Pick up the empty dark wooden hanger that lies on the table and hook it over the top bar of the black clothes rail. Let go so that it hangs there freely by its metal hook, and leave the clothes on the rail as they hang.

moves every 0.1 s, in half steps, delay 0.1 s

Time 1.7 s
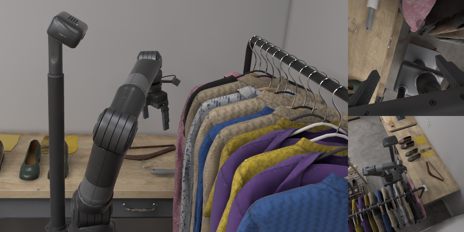C519 R493637629514598515561504421110e468604525

hold
R495500505502504498500
R489504511503508494494
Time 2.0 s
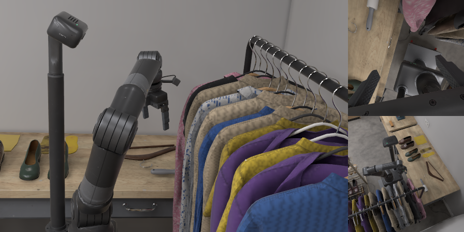C519 R493637629514598515561504421110e468604525

R478508523506518485500
R470510536507526477492
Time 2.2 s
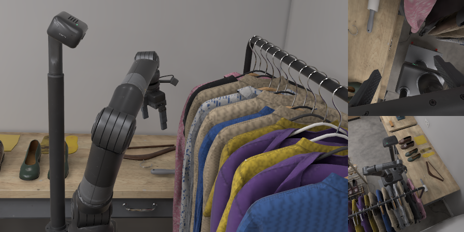C519 R492637630516597516559503420104e467604525

R466518556509536471500
R471524576510542467494
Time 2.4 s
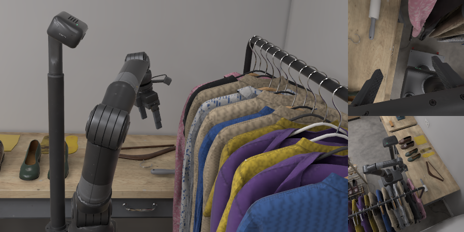C519 R489638634528595516550500413096e463602526

R481534597506544467500
R495540609503542471495
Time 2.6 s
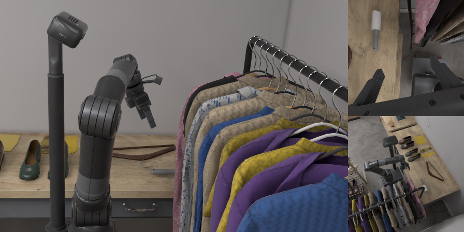C519 R486641642541590514536498407090e457598532

R504546618499538478500
R508546618496532482496
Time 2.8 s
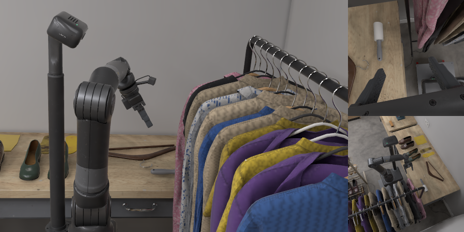C519 R486645654551586507521496402085e451593546

R504546620494528485500
R496544619492524487496
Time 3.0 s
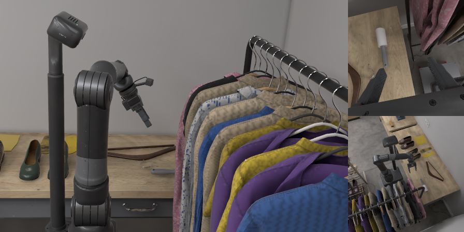C519 R486650666556583500510493401081e448589562

R486544618493518489500
R477546617493516491496
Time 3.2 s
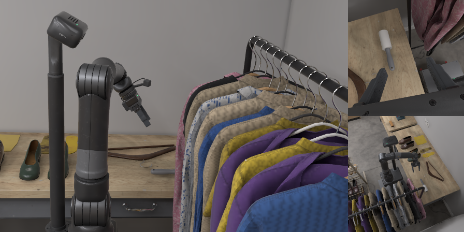C519 R486654678560580493501490401077e446588580

R467548615493512491500e477528648
R457550612493510493496e470538640
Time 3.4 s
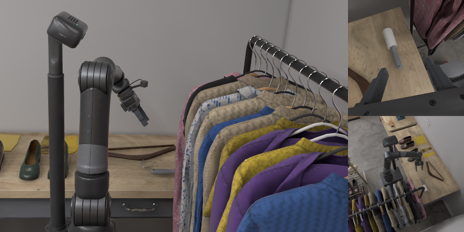C519 R483659689561578487496487401073e445589596

R446552607495508493500
R441554601497508492496
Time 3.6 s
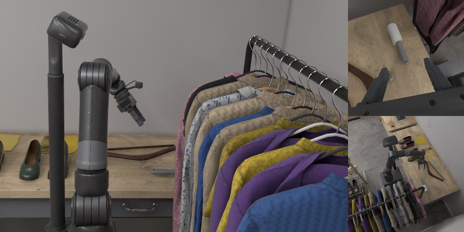C519 R478664701563576483492485402069e441593610

R431554595499506490500
R422552590501504490496
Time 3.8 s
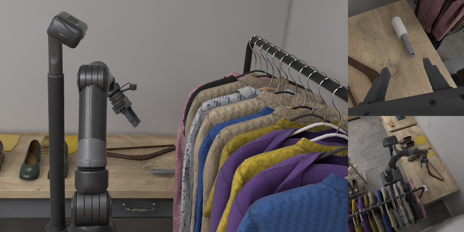C519 R472669711565574480489484402065e438598623

R413550585503502490500
R409548579503500492496
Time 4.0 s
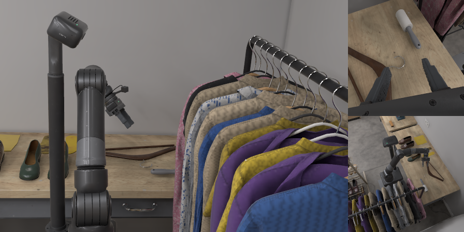C519 R464674720567571479487484402061e435604633

R402548572505500491500
R399546568507500491495
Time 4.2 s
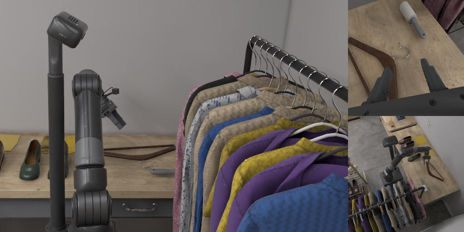C519 R455679727569570480486486402057e430611642

R397548566507498489500e435578560
R399550564507498489495e432586558
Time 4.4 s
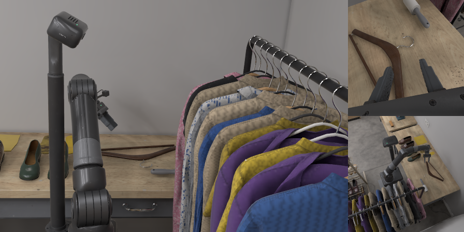C519 R444684734571568482485489402052e425618648

R406550557509498489500
R421544547511500487497e457582547
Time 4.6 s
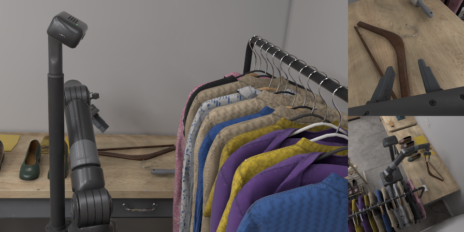C519 R434689741574565484486492401047e418627654

R443532533510502485500e474564535
R470518518508502485500e487542524
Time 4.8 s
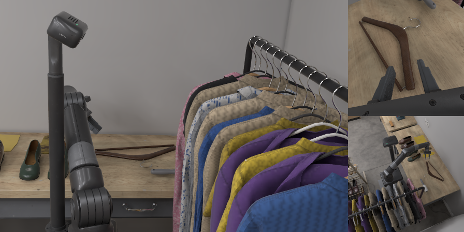C519 R428692744576563486486495401044e413635659

R491504507505502489500
R498500502
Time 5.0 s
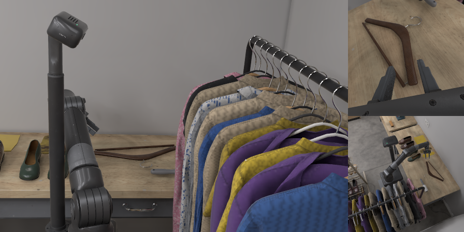C519 R424694746580558487484499401044e411640662

R500500500502500498500
hold
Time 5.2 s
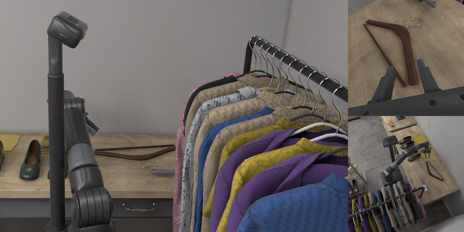C519 R424694747581557487484500401044e411641662

hold
R510512499
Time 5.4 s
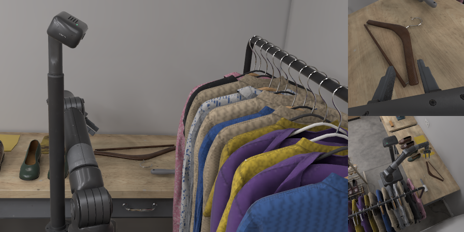C519 R424695747581557487484500401044e410641662

R518528496
R531548492498502500500
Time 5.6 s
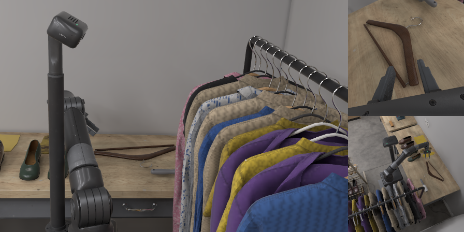C519 R425696746581557487484500401044e411641662

R537562490
R539574491
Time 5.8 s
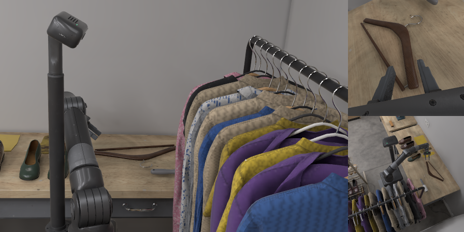C519 R428701746581557486483500401044e412640662

R531572492500500502500
R522560495
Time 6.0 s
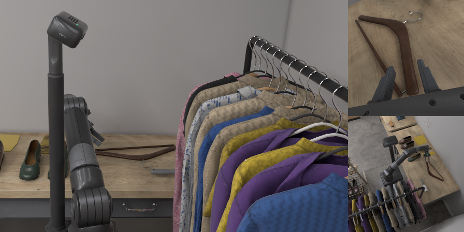C519 R432709745581557486483500401044e413641663

R512540497
R504520500
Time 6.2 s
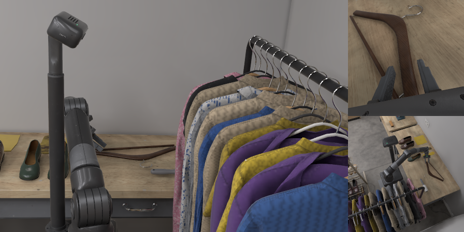C519 R434714744581557486483500401044e414642664

hold
hold
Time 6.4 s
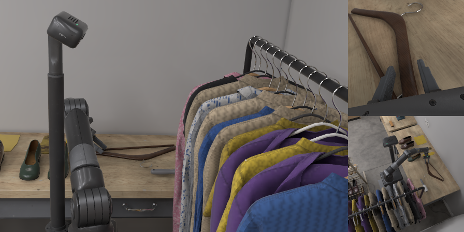C519 R434716744581558486483500401044e414643665

hold
R500506500
R500514502
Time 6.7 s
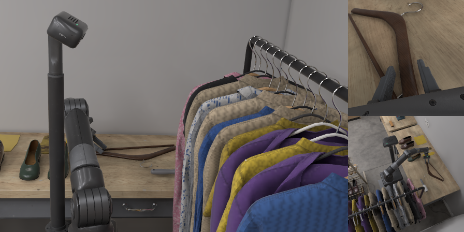C519 R434716744581558486483500401044e414643665

R500518502
R500516500
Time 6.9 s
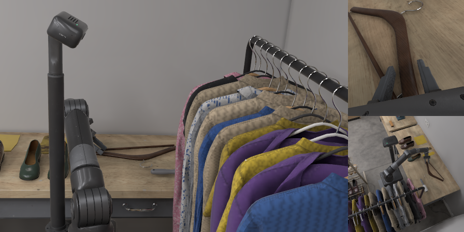C519 R434718745581558486483500401044e414643665

R500512498
R500508500
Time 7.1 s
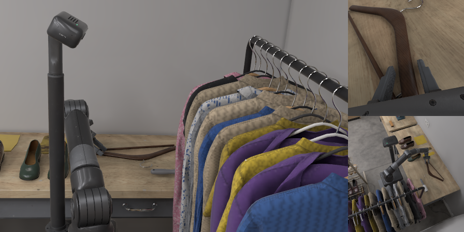C519 R434719745581558486483500401044e414644666

R500504500
hold
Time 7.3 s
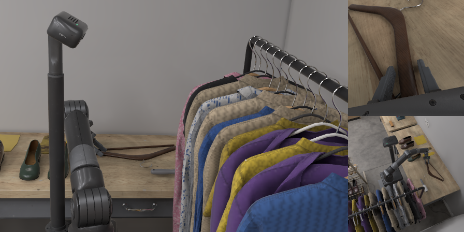C519 R434720745581558486483500401044e414645666

R500500500500500500460
R500500500500500500460
R500500500500500500460
hold
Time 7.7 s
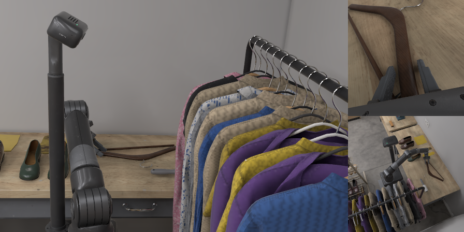C519 R434720745581558486483500401044e414645666

hold
R500500498500502500465
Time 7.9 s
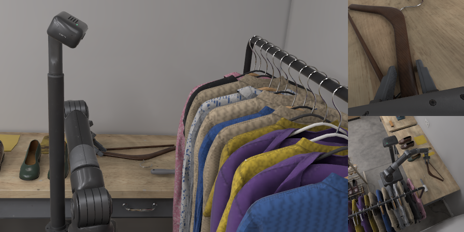C519 R434720745581558486483500401035e414645666

hold
hold
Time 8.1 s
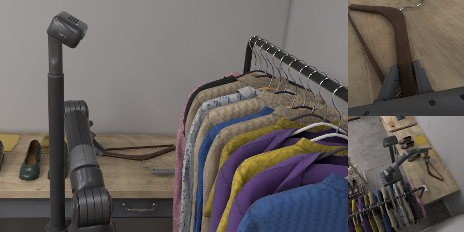C519 R434720745581558486483500401031e414645666

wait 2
R502484500496500498500
R502466500489498495500
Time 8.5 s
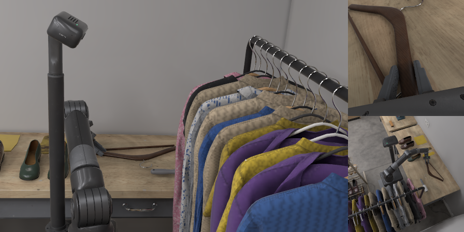C519 R434720745581558486483500402031e414645666

R506444499483496492500
R506432497475494491500
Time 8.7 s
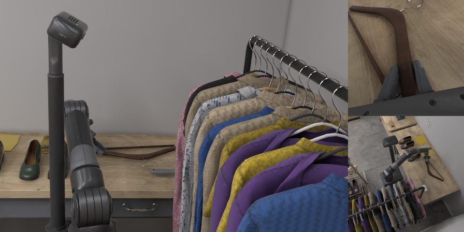C519 R434717745581556484483497402031e414645666

R508424497471494489500
R510426497467492490500
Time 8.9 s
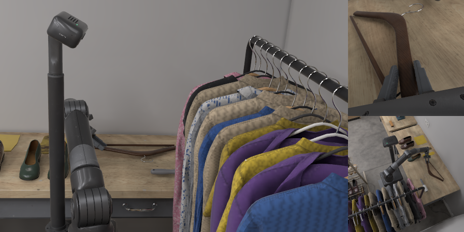C519 R435713744582554482484492402031e414645666

R512430497467488492500
R512430497467486494500
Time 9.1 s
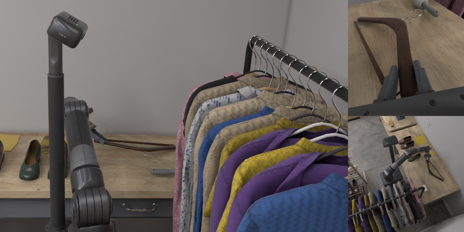C519 R436704744585548478487479403031e414645666

R512432497467486496500
R511436495468486498500
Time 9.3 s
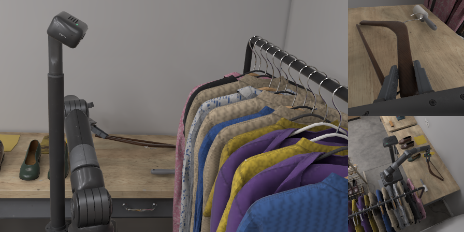C519 R437698744586545477490470405031e414643665

R513438494468484498500
R511440495470484500500
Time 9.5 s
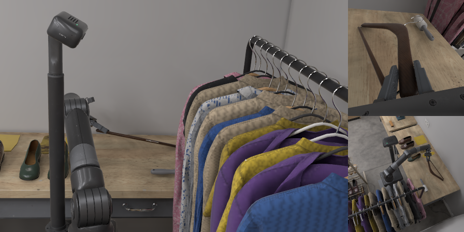C519 R438690743588541476495457410031e415642664

R514442496470484500500
R514442496470482500500
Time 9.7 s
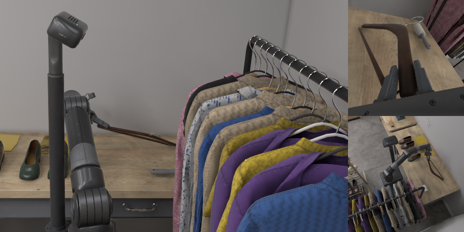C519 R439685743589538477501447415031e416639663

R513444494470482501500
R511444495470482501500
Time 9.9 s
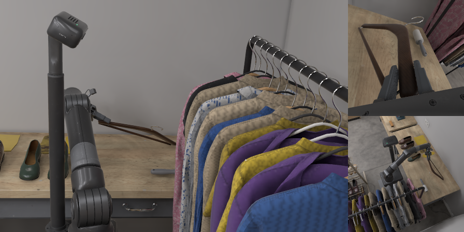C519 R441680742590537478505441419031e417636662

R511446495470482503500
R511448495472480501500
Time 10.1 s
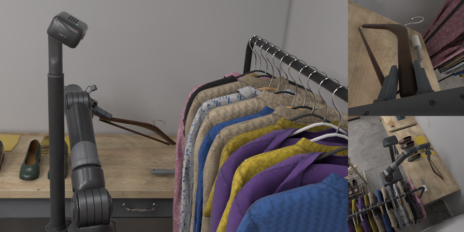C519 R442673742591536480512431429031e418633660

R513450494472480503500
R513450494472480503500
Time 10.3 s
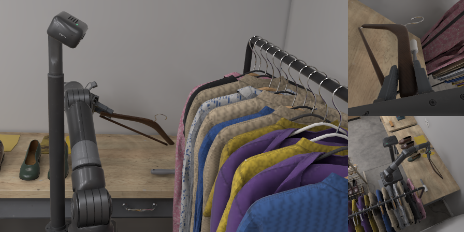C519 R443668741592535483518424437031e419629657

R513452494472480503500
R511452495474478501500
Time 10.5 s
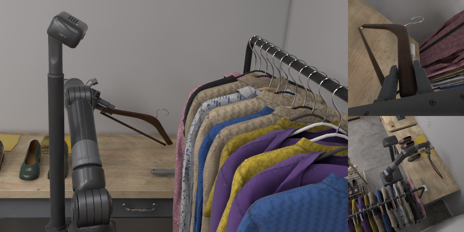C519 R445663741592536486523419447031e420626655

R513452494476476499500
R513448492477474495500
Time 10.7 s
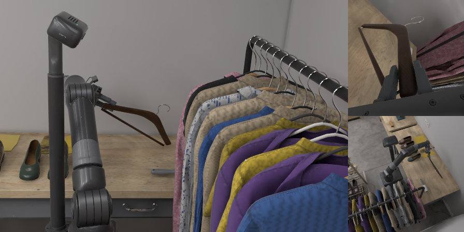C519 R446660740593536489527415454031e422622652

R515446492479474492500
R515444492481474490500
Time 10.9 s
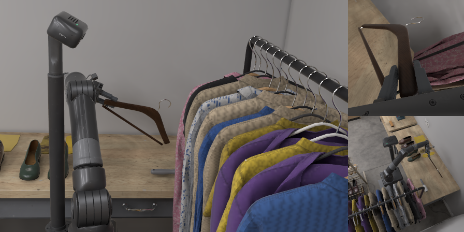C519 R447654740594534495531411466031e423618648

R517442492484474488500
R515444492488476485500
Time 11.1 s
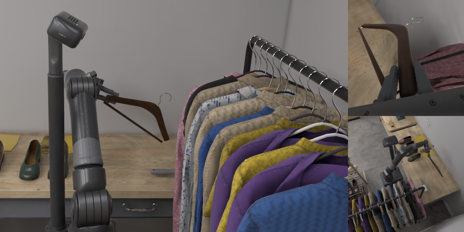C519 R449648739595531502531408476031e424614644

R513454492492482485500
R509468495497488488500
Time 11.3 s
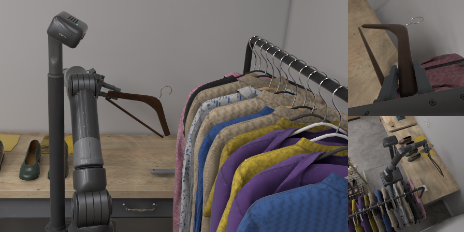C519 R451643738596527509528406482031e426610639

hold
R502492500
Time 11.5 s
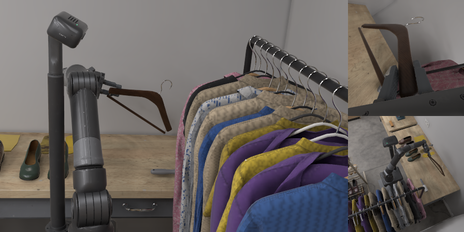C519 R452639737596523513525404485031e426608637

hold
hold
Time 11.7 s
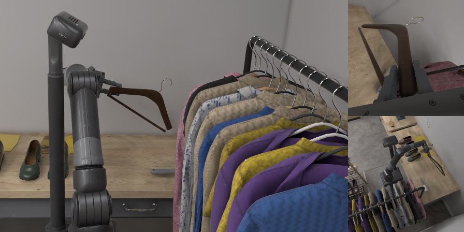C519 R452639737596523514525404486031e427607636

hold
R516496502500496498500
R537490506502494498500
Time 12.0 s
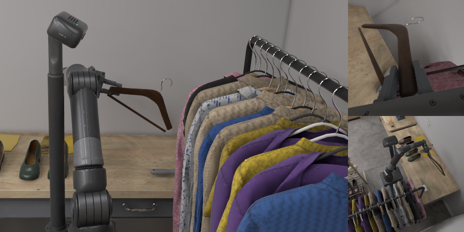C519 R452639737596523513525404485031e427607636

R565482508502490496500
R584478510504488496500
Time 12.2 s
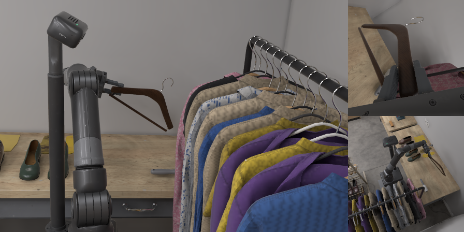C519 R455638738596523516525404486031e428606635

R602472510503484494500
R610470511503482494500
